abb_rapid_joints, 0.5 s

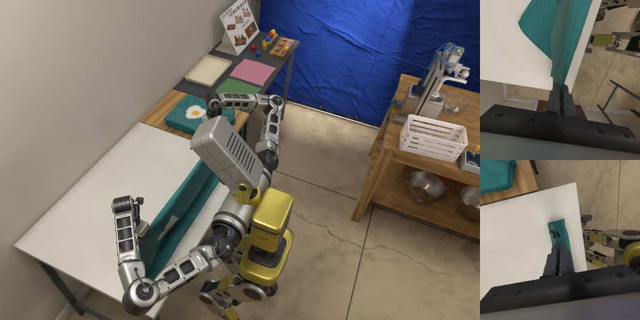R joints 136 74 -114 117 -67 107 -47, 327 -332 239, -8 0 -100, -100 1 8, 4. L joints 135 67 -113 118 -63 101 -40, 331 282 240, -9 0 -100, -100 0 9, 4. Torso joints 357. Base. Camera -224 756 1385, 25 -64 -73, -91 -41 4
T_ROB_R: MoveAbsJ [136.0,74.3,-114.1,116.5,-67.0,106.6,-46.9], vmax, fine, tool0;
T_ROB_R: g_MoveTo 4.1;
T_ROB_L: MoveAbsJ [134.5,66.5,-113.3,118.4,-62.6,101.0,-39.6], vmax, fine, tool0;
T_ROB_L: g_MoveTo 4.1;
Set_torso [357.1];
Set_base [0.0,0.0,0.0];

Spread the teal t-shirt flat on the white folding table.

T_ROB_R: MoveAbsJ [137.8,78.9,-112.0,122.2,-64.4,110.6,-43.5], vmax, fine, tool0;
T_ROB_R: g_MoveTo 5.3;
T_ROB_L: MoveAbsJ [136.5,70.9,-111.5,124.4,-60.0,103.9,-36.2], vmax, fine, tool0;
T_ROB_L: g_MoveTo 0.0;
Set_base [-0.2,0.0,0.0];
